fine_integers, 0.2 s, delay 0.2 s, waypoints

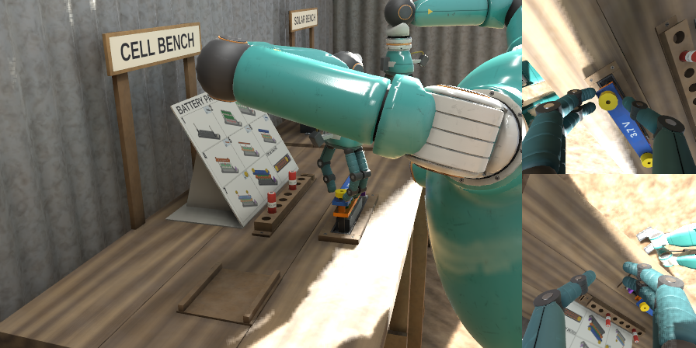R 378 -342 1043, 0 0 -100, -85 53 0, 38, tips 0 -28 145, 12 27 146, -12 27 146. L 341 8 952, 1 1 -100, 95 -30 0, 38, tips 0 28 145, 12 -27 147, -12 -27 146. Base. Camera -141 905 1322, 58 -76 -31, -80 -59 -4
37786,-34242,104327,15198,-27489,66,3794,0,-2780,14547,1151,2741,14644,-1152,2708,14614,34110,781,95182,-25318,-18534,-205,3750,0,2790,14539,1152,-2674,14695,-1151,-2667,14644,0,0,0

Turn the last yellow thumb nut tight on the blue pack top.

37838,-34175,104296,15195,-27481,61,3812,0,-2711,14500,1152,2783,14637,-1151,2748,14607,34141,867,94982,-15390,-27373,-95,3773,0,2723,14564,1151,-2662,14701,-1151,-2775,14648,-39,-28,0
